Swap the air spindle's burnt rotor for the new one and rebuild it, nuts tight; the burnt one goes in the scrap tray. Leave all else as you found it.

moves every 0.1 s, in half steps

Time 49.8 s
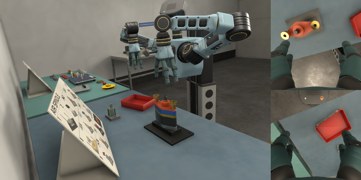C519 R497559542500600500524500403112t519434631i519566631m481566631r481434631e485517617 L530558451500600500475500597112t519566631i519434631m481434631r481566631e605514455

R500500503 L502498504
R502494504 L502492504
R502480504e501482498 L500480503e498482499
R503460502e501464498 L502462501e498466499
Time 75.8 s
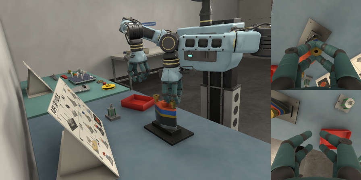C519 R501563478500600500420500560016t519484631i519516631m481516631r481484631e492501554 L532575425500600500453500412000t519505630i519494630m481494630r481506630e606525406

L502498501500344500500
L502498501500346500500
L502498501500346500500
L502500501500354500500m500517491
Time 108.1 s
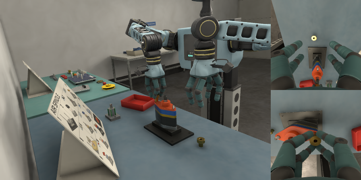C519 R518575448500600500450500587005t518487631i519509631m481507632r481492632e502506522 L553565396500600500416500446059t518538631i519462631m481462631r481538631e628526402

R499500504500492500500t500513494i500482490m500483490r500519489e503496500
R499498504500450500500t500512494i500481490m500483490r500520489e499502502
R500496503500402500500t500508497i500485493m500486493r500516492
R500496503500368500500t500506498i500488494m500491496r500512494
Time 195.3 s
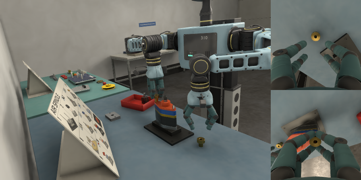C519 R518576448500600500485500599000t519492630i519506630m481505630r481493631e497526522 L553594408500600500402500519040t519528631i519472631m481472632r481528631e629536402

R500498503500524500500t500514493i500479488m500480488r500522487
R500498503500568500500t499521488i500469478m500469478r500532477
R500498503500606500500t499522486i500467474m500467474r500534474
R500498503499628502500t499523485i500465472m500465472r500536472e501498498
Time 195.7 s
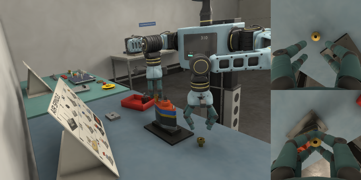C519 R518576448500600500515500599000t519495629i519505630m481504629r481494630e497527522 L553594408500600500402500519040t519528631i519472631m481472632r481528631e629536402

R500498503499634502500t499525483i500462467m500462467r500539467
R500496503500638500500t499528480i500460462m500460462r500541461
R499496504500638500500t499500502i500499501m500500501r500502501e501498498
R499498504500640500500m500500502
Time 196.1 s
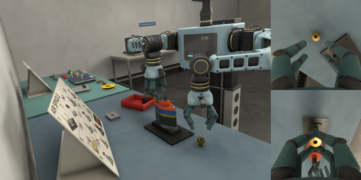C519 R518576448500600500586500551000t519494630i519506631m481505630r481493631e497526522 L553594408500600500402500519040t519528631i519472631m481472632r481528631e629536402

R499498504500638500500t499501502i500499501r500502501e501494498
R499500504500638500500t499509496i500484492m500485492r500516492
R499500504500638500500t499523486i500465475m500465475r500535475
R501500506500640500500t499533474i500454455m500455455r500546454e502494497
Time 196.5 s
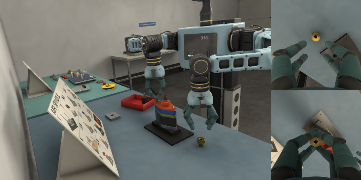C519 R518576447500600500596500473000t519495630i519505631m481505631r481495631e497526522 L553594408500600500402500519040t519528631i519472631m481472632r481528631e629536402

R501500506500640500500t499532474i500454453m500455453r500546453
R501500506500638500500m500455454
R501500506500638500500
R501500506500638500500t499531476e501498498
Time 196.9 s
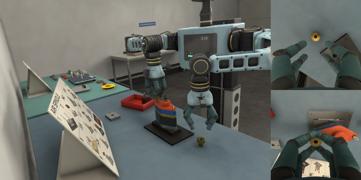C519 R518576447500600500556500417000t519496629i519505631m481504631r481495631e497525522 L553594408500600500402500519040t519528631i519472631m481472632r481528631e629537402

R501500506498638499500
R501500506498638499500
R501500506500640500500e500494503
R501500506501640498500
